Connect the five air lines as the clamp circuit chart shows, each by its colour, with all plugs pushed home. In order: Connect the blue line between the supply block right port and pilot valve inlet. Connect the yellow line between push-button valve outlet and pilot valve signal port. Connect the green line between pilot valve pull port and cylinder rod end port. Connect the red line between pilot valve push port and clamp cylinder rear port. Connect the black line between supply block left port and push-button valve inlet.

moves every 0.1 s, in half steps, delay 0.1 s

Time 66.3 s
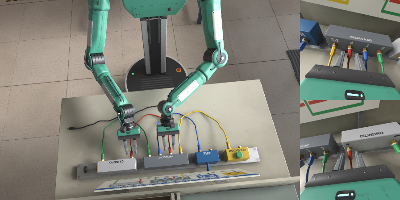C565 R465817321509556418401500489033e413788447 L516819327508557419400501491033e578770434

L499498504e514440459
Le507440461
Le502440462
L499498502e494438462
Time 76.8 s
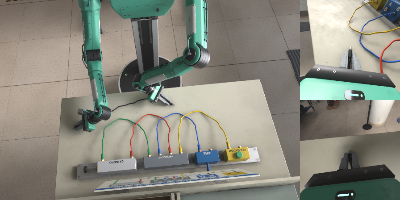C565 R384831362419557484480499598023e407798462 L518830398575556465457501410012e546737414

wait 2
R509500504
R518500505
R517500504
R511500502
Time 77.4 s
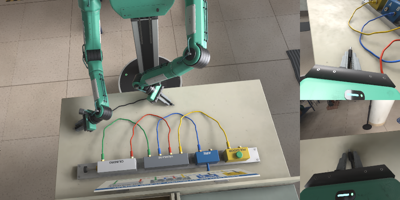C565 R386831362419557484479499598023e408799462 L518830398575556465457501410012e546737414

hold
R503500502499500497477
R503500502
hold
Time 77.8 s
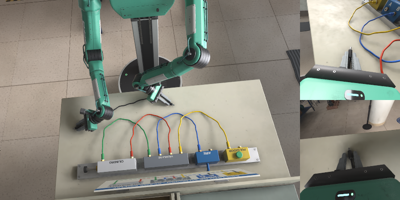C565 R386831363420557484479499598013e408799462 L518830398575556465457501410012e546737414

hold
R500500500500500500500
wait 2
R514484500 L501494496
R529468500 L500480493499502502500e502480494
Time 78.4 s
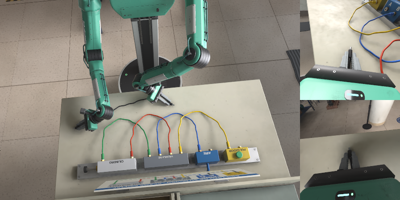C565 R386831363420557484479499598012e409799462 L518830398575556465457501410012e546737414

R547452503500496500500 L503464492e504466491
R564444505500492500500 L506454492500504500500
R580442507499484502500 L512450486500508500500
R590446503499476502500 L519450479500514500500
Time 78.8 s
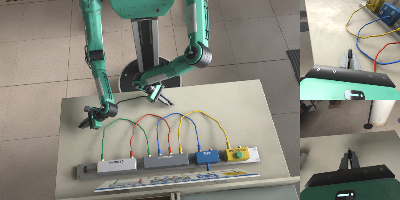C565 R401819363421557478472499596012e413799462 L519821394573557462454500411012e549728412

R594456501500470500500 L524454475500522500500
R594462501500466500500 L527460475500526500500
R591466502500464500500 L530464474500526500500
R591468502500464500500 L530466474500526500500
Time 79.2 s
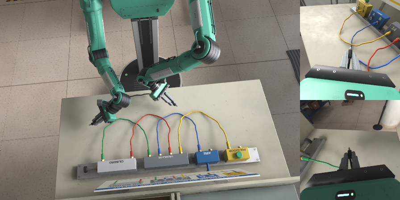C565 R419811362428557461452499588012e416800464 L524813389566557451440500420012e556717411

R595472500500464500500 L534470472500528500500e553462505
R596474498500464500500 L536472472500528500500e568474510
R596476498498464499500 L538476473500528500500e576486516
R594478497498464499500 L538478470497528501500e578490520
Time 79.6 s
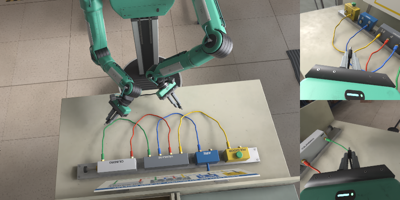C565 R443805362443557441427499569012e419800464 L533807381553557437423501436012e571710413

R594478497500464500500 L538478470497528501500e576486523
R594482497500464500500 L538480470500528500500e577490529
R595482495500464500500e521494490 L538482470500526500500e579492533
R595484495500462500500e523496487 L538484470500526500500e579494537
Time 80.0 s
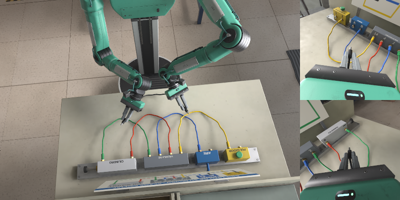C565 R461802360459557429413499549012e424800462 L540803375540557428413501452012e588708419

R594486494501462498500 L539486468500528500500e578498542
R595486492501464498500 L539488468500528500500e576498545
R596488491500464500500 L536488469497528501500e572502547
R594490490498464499500 L537488467497528501500e570506550
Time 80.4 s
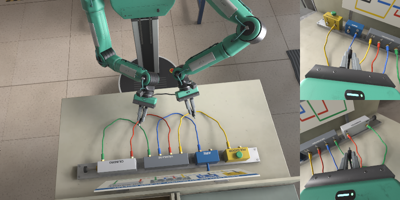C565 R486799358483558420402499520012e428798458 L550800367522557421404501473012e605707429

R597492486498466499500e510492485 L538490466500528500500e568514556
R602494483500468500500e535474466 L538492463500524500500e561522556
R604496476500476500500 L537494460500518500500e546526546
R597500472501486498500 L536496459500512500500e533532537
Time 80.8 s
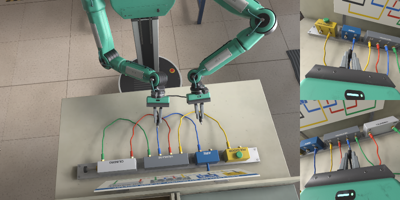C565 R509798353502557418400499497012e436793451 L559799358508558419400501491012e618711440

R581504471501492498500 L529498462
R565506469 L520500468
R541506472 L509498477
R521504480 L503498485
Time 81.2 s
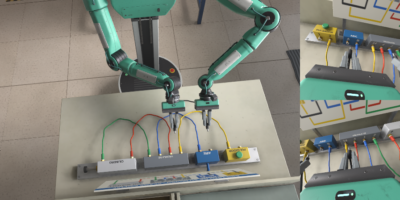C565 R523799347505558419400499493012e448786445 L564800351506558419400501494012e620713442

R508502491 L502498494
hold
hold
hold
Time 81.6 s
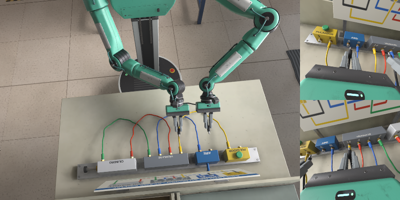C565 R525800345505558419400500493012e449785444 L565800349506558419400501493012e620713442

hold
hold
R494498501 L496498502
R492498502 L493498503
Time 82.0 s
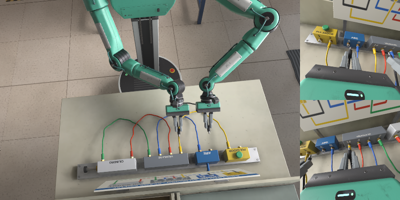C565 R525800344505558419400500493012e449785444 L565800349506558419400501493012e620713442

R492498502 L492498502
hold
hold
hold
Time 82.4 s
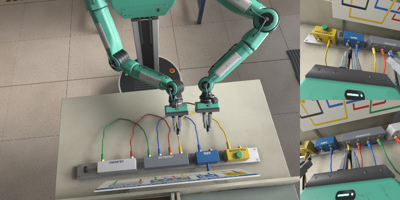C565 R524800344505558419400500493012e449785444 L564800349506558419400501493012e619713442

B500501500
B500509500
B501522500
B502536499
B502546500
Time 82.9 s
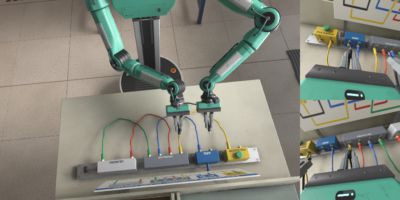C565 R529800345506558419400500493012e457785445 L569799349506558419400501493012e628713442

L511500502499502502500 B502552500
R502498504 B502552500
B502548500
L489496502 B502540500
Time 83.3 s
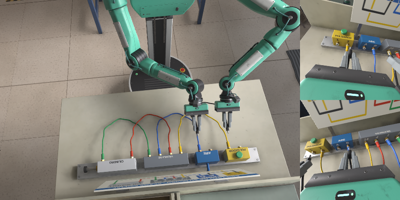C565 R557800346505558419400499493012e480785446 L597800350505557418400500494012e651713443

B501528500
B500513500
hold
hold
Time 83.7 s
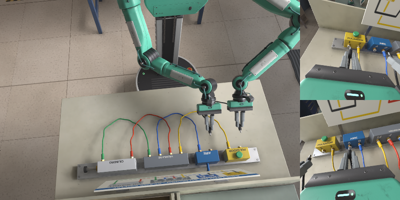C565 R563800346505558419400499494012e487786446 L603800351505557418400500494012e658713443

hold
L506500502500498500500
hold
hold
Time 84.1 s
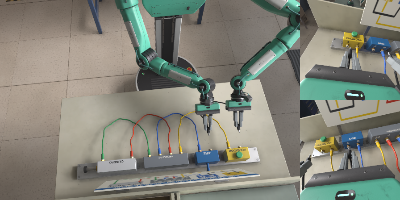C565 R563800346505558419400500493012e487785446 L603800351506557418400501493012e658714443

hold
L492494502
hold
L499498502
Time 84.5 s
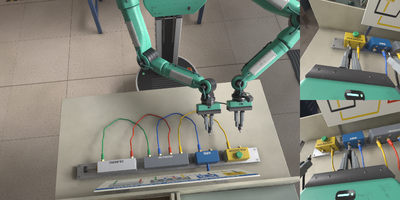C565 R563800346505558419400500494012e487785446 L603800351506557418400501493012e658713443

R500504500 L502504501
R501518498 L501518498
R502534494 L500534493
R501552488 L500550486
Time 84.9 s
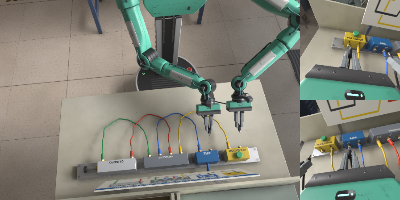C565 R563803345505558419400500494012e488785446 L603803350506557418400501493012e657716442

R501558481 L502560482
R503556475 L503556478
R503544475 L503542478
R501526481 L500524478
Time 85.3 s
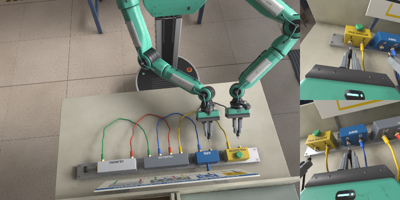C565 R564817339505558419400499494012e490783444 L604817344506557418400501494012e652725439

R499510487 L500510486
R499502494 L499502494
hold
hold
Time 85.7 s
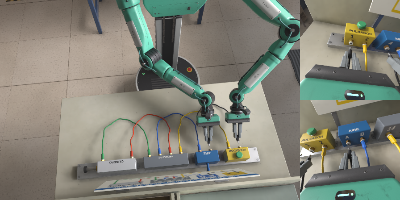C565 R565819337505558419400500494012e491782443 L604818342506557418400501494012e651726438

hold
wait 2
R499496502 L501496503
R501496503
hold
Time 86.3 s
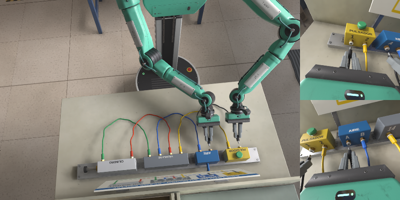C565 R565819337505558419400500494012e492782443 L605818342506557418400501493012e651726438

hold
hold
R496498495500498500500 L496498495
R495498487498494499500 L496498488500498500500
R496498485 L499498484
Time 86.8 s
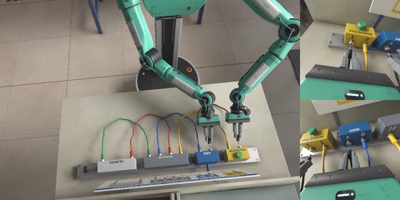C565 R565819336506558419400500492012e491781442 L605818341506557418400501493012e650726437

R497498486500498500500 L499498487
R501498491 L500498490
R500498493 L500496490
R498496492 L498496492
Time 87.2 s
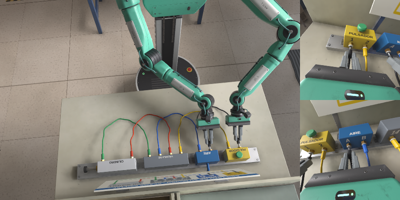C565 R565819333507558419400500491012e492779440 L605818338506557418400501493012e648726436

R500496490 L500498490
hold
R499498494
hold
